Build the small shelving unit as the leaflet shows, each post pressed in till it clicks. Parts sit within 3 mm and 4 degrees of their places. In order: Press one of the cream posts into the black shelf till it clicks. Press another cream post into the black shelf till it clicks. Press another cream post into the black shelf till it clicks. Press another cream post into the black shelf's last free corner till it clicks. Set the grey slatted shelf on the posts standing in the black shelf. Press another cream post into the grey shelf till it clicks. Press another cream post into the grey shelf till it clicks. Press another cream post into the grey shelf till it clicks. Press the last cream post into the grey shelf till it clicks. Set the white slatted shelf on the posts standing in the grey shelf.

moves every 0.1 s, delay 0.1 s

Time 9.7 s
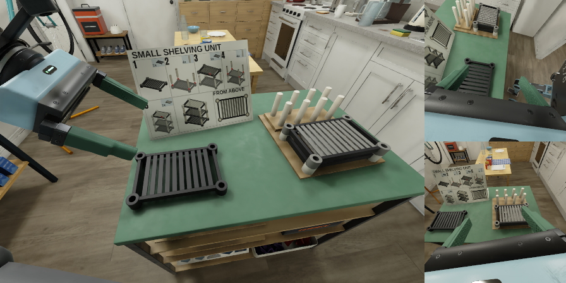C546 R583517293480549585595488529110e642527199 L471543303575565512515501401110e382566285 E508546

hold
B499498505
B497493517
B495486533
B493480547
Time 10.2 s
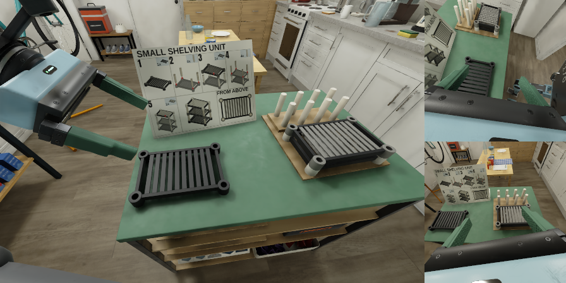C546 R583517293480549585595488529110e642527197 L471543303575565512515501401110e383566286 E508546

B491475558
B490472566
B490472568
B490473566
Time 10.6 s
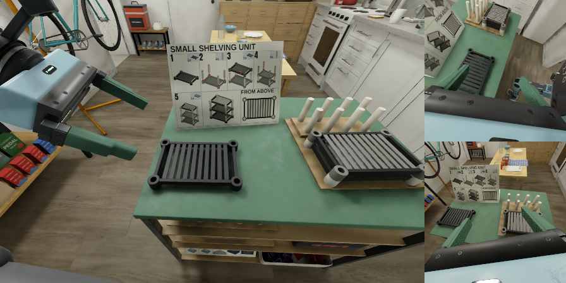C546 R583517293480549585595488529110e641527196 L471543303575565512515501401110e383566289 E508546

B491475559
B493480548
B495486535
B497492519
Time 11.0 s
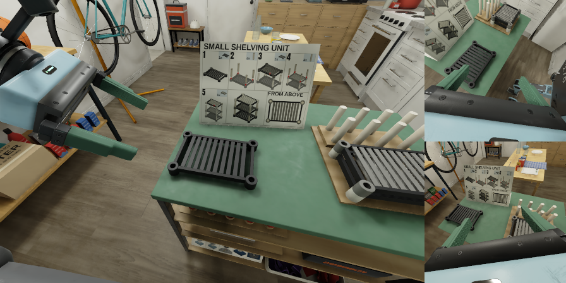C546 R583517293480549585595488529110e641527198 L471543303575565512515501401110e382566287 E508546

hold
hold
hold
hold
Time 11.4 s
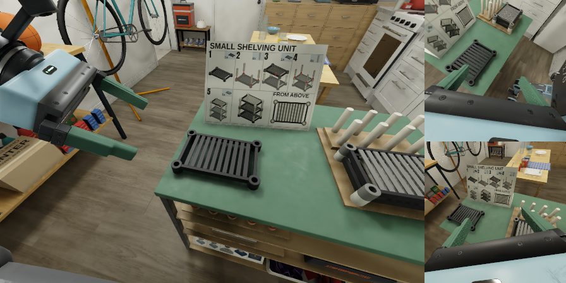C546 R583517293480549585595488529110e642527199 L471543303575565512515501401110e382566284 E508546

hold
hold
R501500500
R502501501500501501500
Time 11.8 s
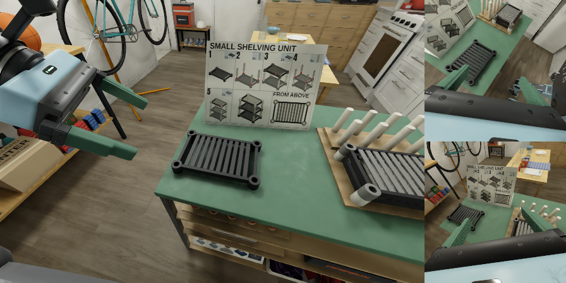C546 R583517293480549585595488529110e642527199 L471543303575565512515501401110e382566285 E508546

R505503501499502502500
R507505502498502502500
R509507503498503503500
R511508503498504503500e501509501
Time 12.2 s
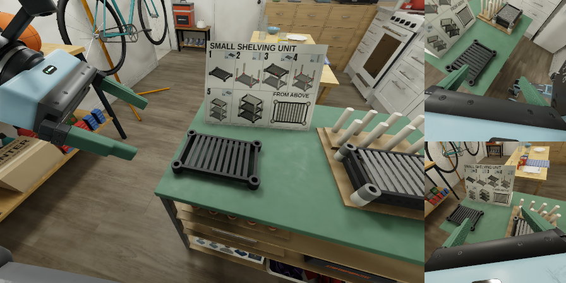C546 R586518294481550584596491527110e643529199 L471543303575565512515501401110e382566285 E508546

R512510504497505504500e501508500
R512511505497505505500e501510503
R512514506496505505500e502513504
R512515506495505505500e501514505
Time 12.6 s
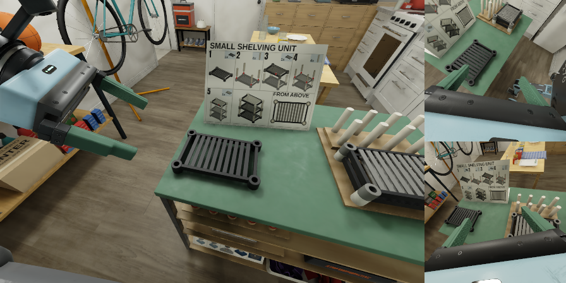C546 R591523296484553583598498520110e643534200 L471543303575565512515501401110e382566285 E508546

R511518507495505505500e501515508 Le500499500
R509518508495504505500e502516510
R506519509494504505500e501514513 Le498500499
R504521510493504504500e501513516
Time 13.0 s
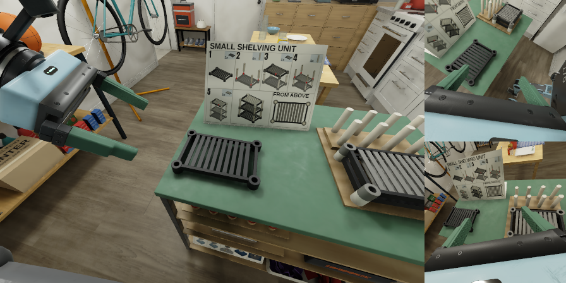C546 R595532299485558580599508513110e644541204 L471543303575565512515501401110e381566284 E508546

R501520510494503503500e500512516
R499521511494503503500e499510517
R496521511493502502500e499510520
R494519511493502501500e498508523
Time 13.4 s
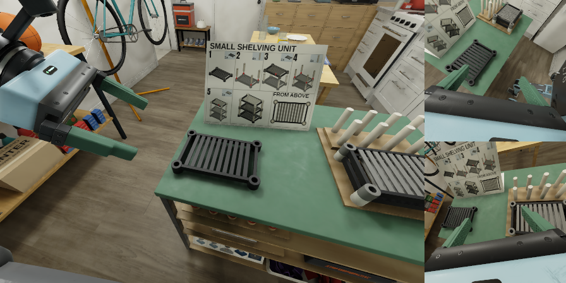C546 R595541304486565575599514507110e644546211 L471543303575565512515501401110e381566284 E508546

R492518511493502500500e498505522
R491517511494501499500e497502521
R490516510494501498500e497501521
R490515510494501498500e496500522
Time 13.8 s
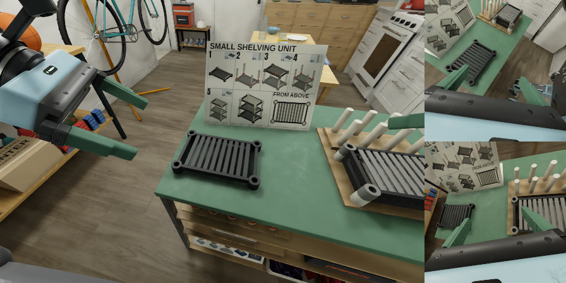C546 R592549308487572568599514504110e643549221 L471543303575565512515501401110e381566284 E508546

R491513509495501497500e495498521
R491511508495501496500e496496519
R492509507496501496500e496494517
R493508506497501496500e496493514
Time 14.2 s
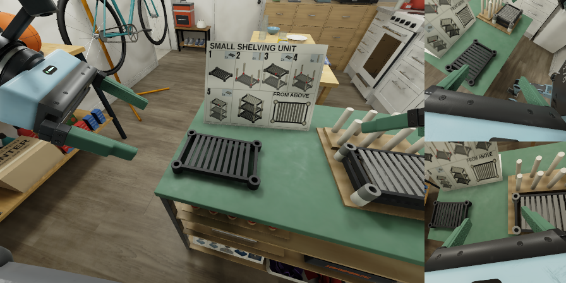C546 R588554312492578562600509502110e641548230 L471543303575565512515501401110e381566284 E508546

R495507505497501496500e495494514
R495505504497500496500e497495511
R496504503498500496500e498495508
R497503502499501497500e498497507
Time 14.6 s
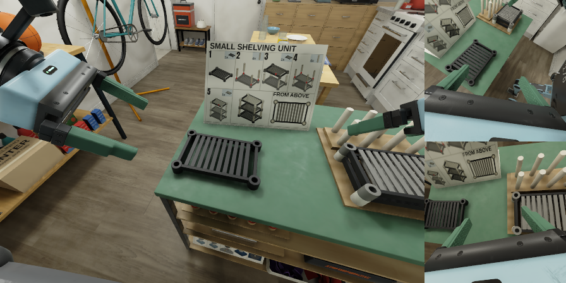C546 R585557314498581558600503500110e639545236 L471543303575565512515501401110e381566284 E508546

R498502501499501498500e498499506
Re499497502
R500500501
hold
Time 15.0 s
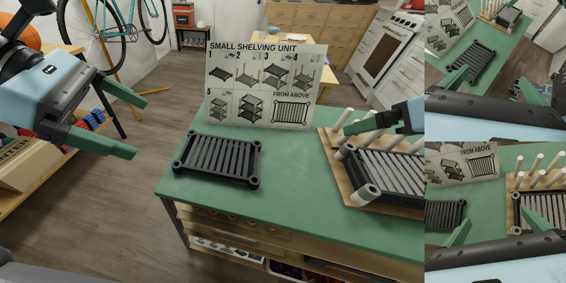C546 R585558315500582557600500499110e639544238 L471543303575565512515501401110e381566284 E508546

hold
hold
E491500
E468500
E439500
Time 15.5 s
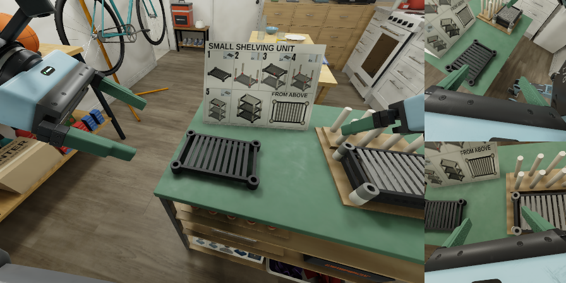C546 R583558317499582557600500501110e638544241 L470543303574565514517501402110e380566282 E507546

E416500
E413500
E433500
hold
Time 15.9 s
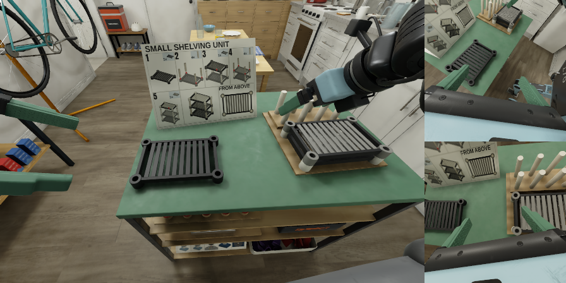C546 R551558339480582554594500534110e628544285 L448543289566565537549501413110e370566240 E488546

hold
hold
hold
hold
hold
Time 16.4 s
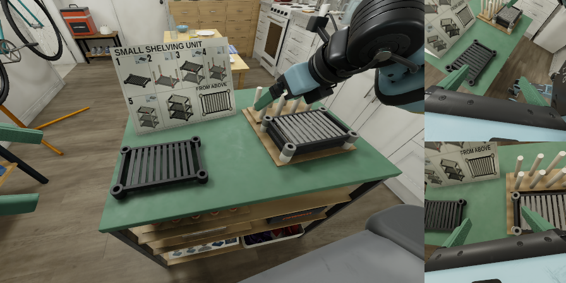C546 R541558343476582552591500542110e623544296 L443543284562565543556501417110e370566228 E483546

hold
R503505510500502500500 L493500498
R506510523501505500500 L486500496
R508515535502508500500 L478501494
R509518543502510501460 L473500492
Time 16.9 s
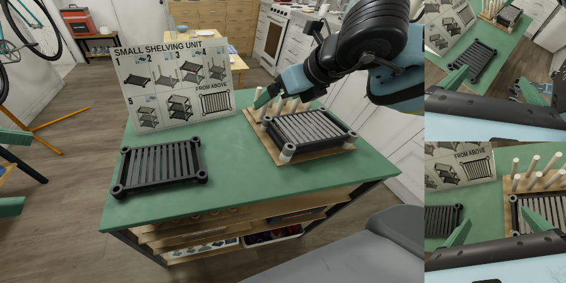C546 R543561350478581554593500538110e622545297 L439543283562565543556501417110e369566225 E483546

R511520548502512501460 L468500490e494503474
R512520549503512501460 L466501490
R511520548503512501460 L468501491
R511519545503511500468 L473500492
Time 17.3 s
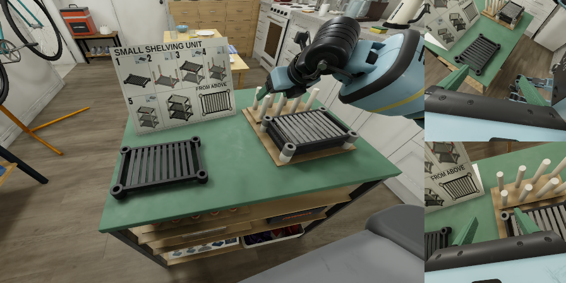C546 R548570370487580559598500521073e619549300 L425543278562565543556501417110e366567214 E483546

R508515535502509500500 L480500494
R506510524502506500500 L486500496
R503505512 L493500497
R501502504
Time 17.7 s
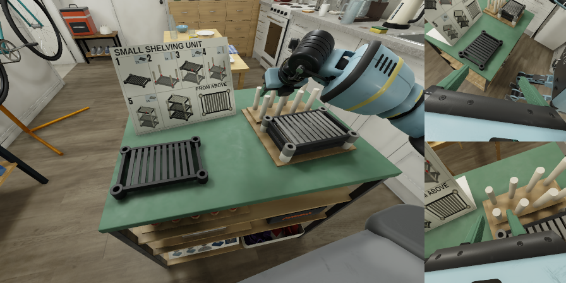C546 R552576384495578562599499510048e613552303 L417543276562565543556501417110e366567207 E483546

L500501500
hold
R500501500
R500507503
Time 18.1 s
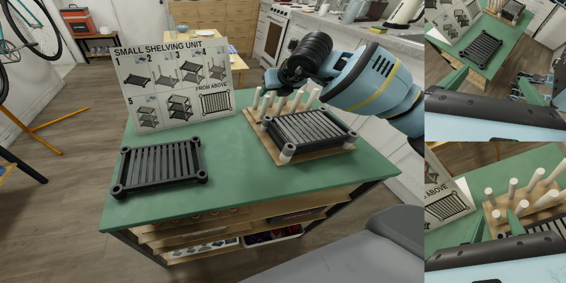C546 R551576384495578563599499510048e613553304 L417543276562565543556501417110e365567206 E483546

R500514507500501501500
R500522511
R499526512500500500496e497506501
R499525510
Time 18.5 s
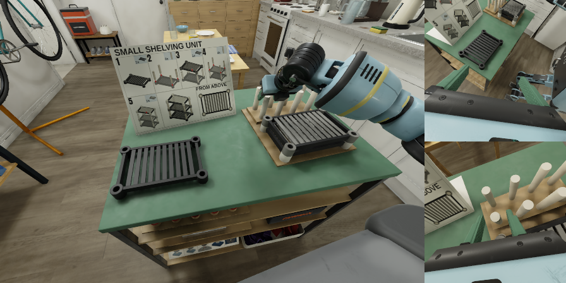C546 R552584388495578563600500509048e612555304 L417543276562565543556501417110e365567206 E483546

R499521508501500500493
R499518506
R500514504
R500508502
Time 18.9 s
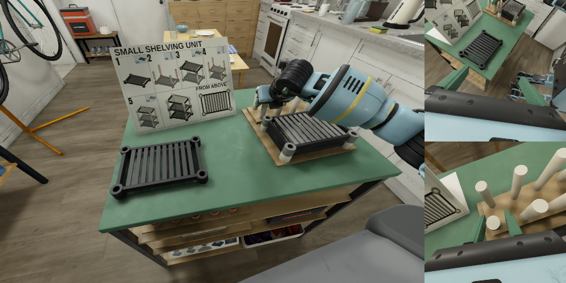C546 R551592391495577563600499509040e610558304 L417543276562565543556501417110e365567206 E483546

hold
hold
R500499500500500500460
hold
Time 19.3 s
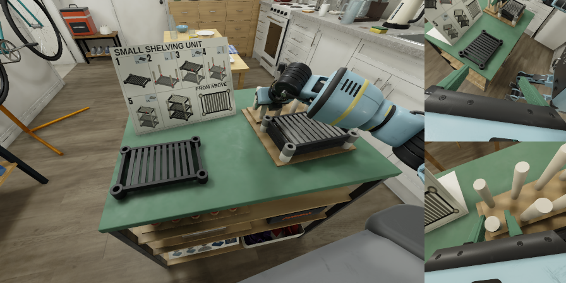C546 R551594391495577563600499509038e610559304 L417543276562565543556501417110e365567206 E483546

R500500500
hold
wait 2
R499490500500498500500
R498479499500496500500
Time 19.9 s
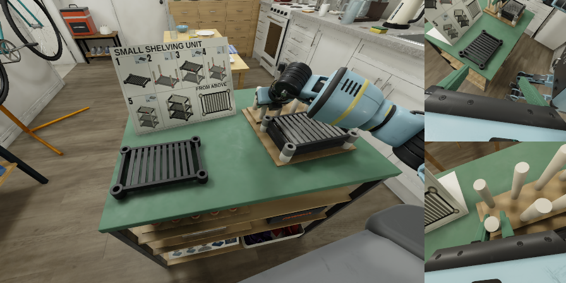C546 R551594391495577563600499509021e610559304 L417543276562565543556501417110e365567206 E483546

R490473496500493500500
R479476492500491500500
R466484486500491500500
R456492482500492500500
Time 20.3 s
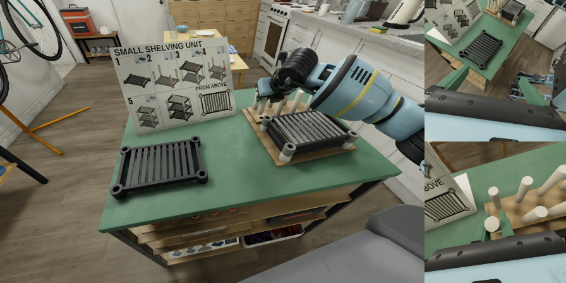C546 R546584389488577562598499519021e610556305 L417543276562565543556501417110e365567206 E483546

R451497480500492500500e481500511
R451499480500491500500e479500511
R451499479500490501500e477502511
R451500479499490501500e476504510
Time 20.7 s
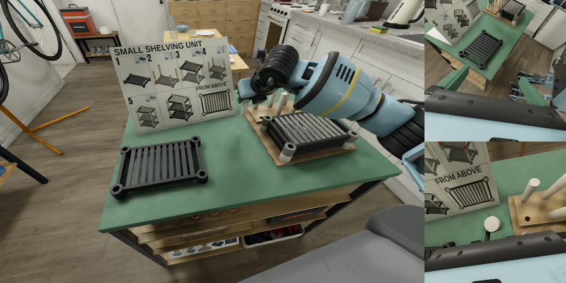C546 R526582381481577561595499531021e602556310 L417543276562565543556501417110e365567206 E483546

R451501479499491500500e474502510
R451500479500491500500
R451500479500491500500
R451500479500491500500
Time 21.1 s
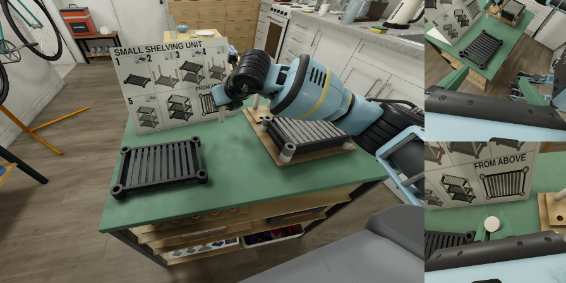C546 R504582372472578557589500545021e590557314 L417543276562565543556501417110e365567206 E483546

R451500479500491501500
R451500479500491501500
R451500479500491500500
R451500479500491500500
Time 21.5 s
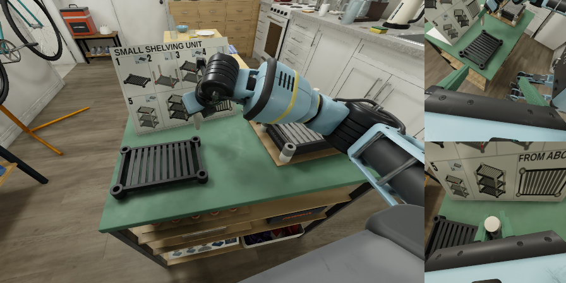C546 R482582363464577552582500557021e575558317 L417543276562565543556501417110e365567206 E483546

R451500479500491500500e464497501
R452499479501491501500e464495500
R452499478501490501500
R452500479500490500500
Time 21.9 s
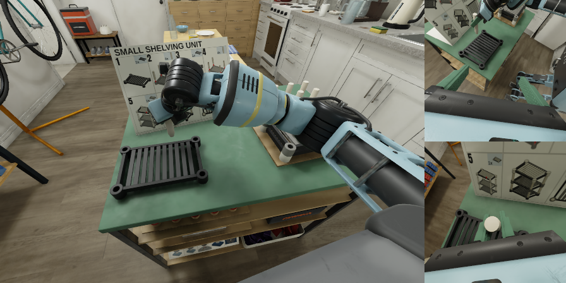C546 R461582353457577547574500567021e559557318 L417543276562565543556501417110e365567206 E483546

R453500480500491500500
R458500481500493500500
R468500485500494501500
R478499490500495501500
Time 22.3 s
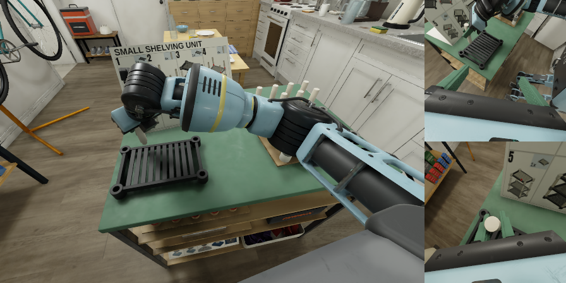C546 R441582345452577541564500576021e542555315 L417543276562565543556501417110e365567206 E483546

R489500495
hold
R500500500
hold
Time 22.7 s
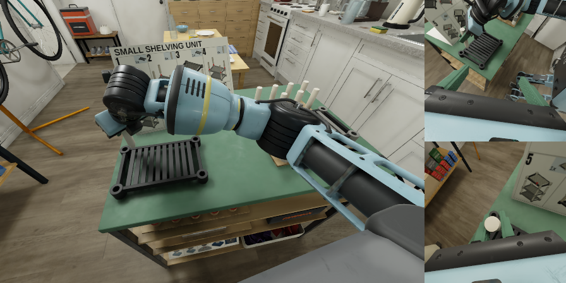C546 R435582342449577539561500579021e537555314 L417543276562565543556501417110e365567206 E483546

R499500500
R491502503
R482504506
R478507506
R479509506
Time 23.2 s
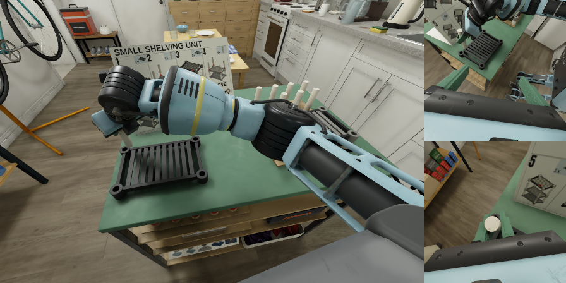C546 R431583343449577539561500579021e533555312 L417543276562565543556501417110e365567206 E483546

R486511504
R493511502
R498510501
R500510500
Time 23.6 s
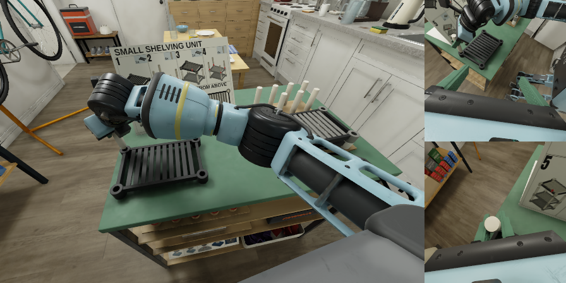C546 R424587345449577539561500579021e527556309 L417543276562565543556501417110e365567206 E483546

R500511500
R500512500
R500513500
R500515500
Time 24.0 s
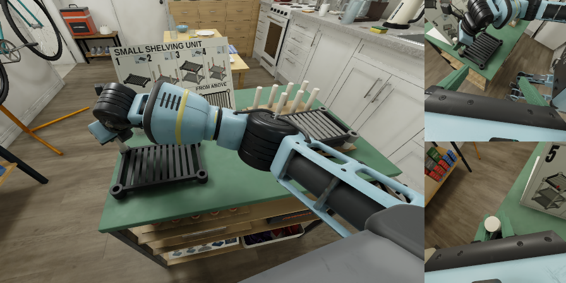C546 R424591345449577539561500579021e527558309 L417543276562565543556501417110e365567206 E483546

R500516500
hold
hold
R500508500
R501501500499501499525
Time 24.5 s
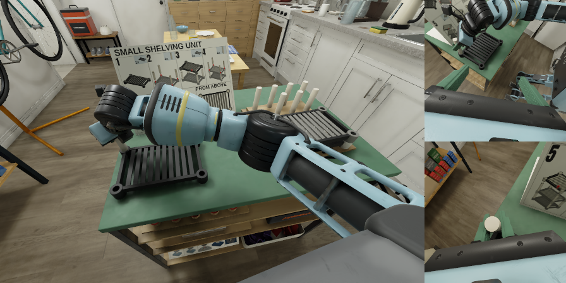C546 R424592346449576540561499579021e527558309 L417543276562565543556501417110e365567207 E483546

R501500500
R500498500
hold
R501497499
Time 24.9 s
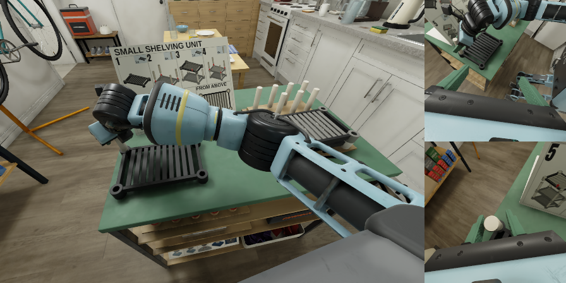C546 R424591345450577540562500579046e527558309 L417543276562565543556501417110e365567206 E483546

R505490496500502500500
R512480493500504500500
R524472491499507500500
R535469492499509499500
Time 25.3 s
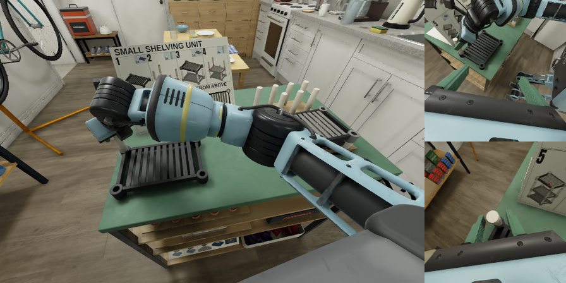C546 R428585343451577541565500576046e529556310 L417543276562565543556501417110e365567206 E483546

R545475496500510499500
R552484501500510499503
R556493506499510499500
R557499509499510499500
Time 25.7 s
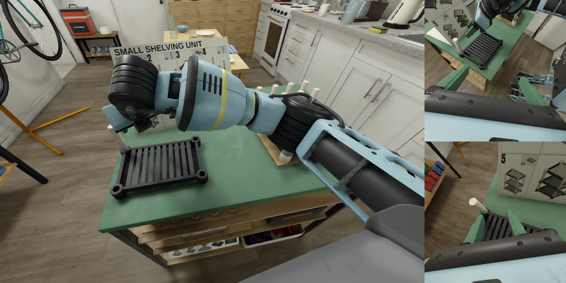C546 R448576342458577548575500566049e543553316 L417543276562565543556501417110e365567206 E483546

R557501511499510499500
R556501513499510499500
R556501515499510500500e546500501
R555501517499509500500
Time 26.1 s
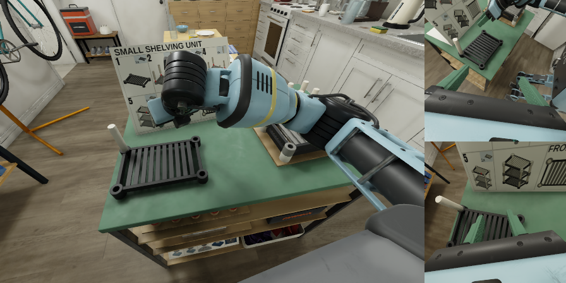C546 R473576346466578552584500554049e563555318 L417543276562565543556501417110e365567206 E483546

R554501519499509499500
R554501520499510499500
R553500522499510499500
R552500524499509499500
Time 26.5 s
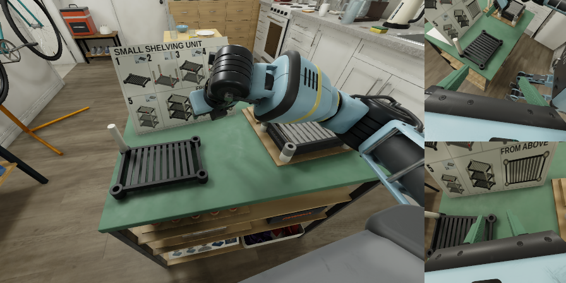C546 R497576355474579556591501541049e582555317 L417543276562565543556501417110e365567206 E483546

R551500525500509499500e535496489
R552501525500509499500e535496487
R552500524500509500500e533496486
R551500524499510500500
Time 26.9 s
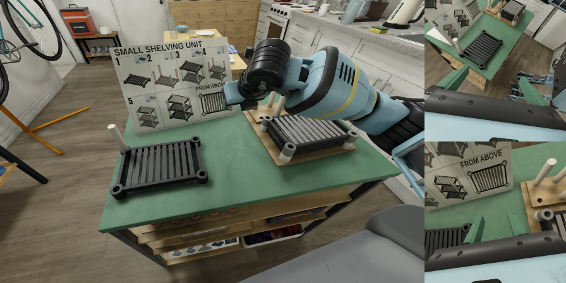C546 R520576366483579558596500528049e598554312 L417543276562565543556501417110e365567206 E483546

R551500524499510500500
R551500524500509499500
R552500524500509499500
R551500524500509500500
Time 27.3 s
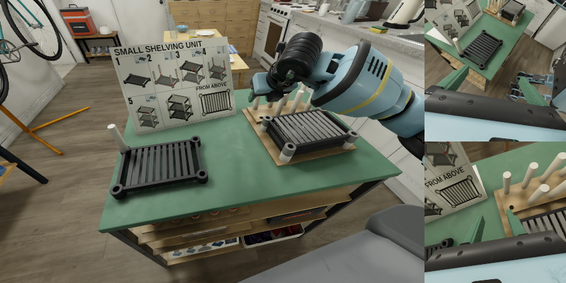C546 R543576376491580560599500514049e610553306 L417543276562565543556501417110e365567206 E483546

R549501523500509500500
R546500521499509499500e512493492
R536499517500507499500
R525499512500505500500
